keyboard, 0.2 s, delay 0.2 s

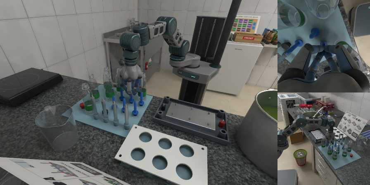R -35 403 623, 0 100 0, 99 0 -15, 8, tips 0 -13 158, 14 0 159, 0 14 158, -13 0 158. Base. Camera 484, 1 55 84, 100 -1 0

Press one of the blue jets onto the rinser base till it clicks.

> r10 x8 thumb 0 1 -1 index -1 0 -2 middle 0 -1 -2 ring 2 0 -2
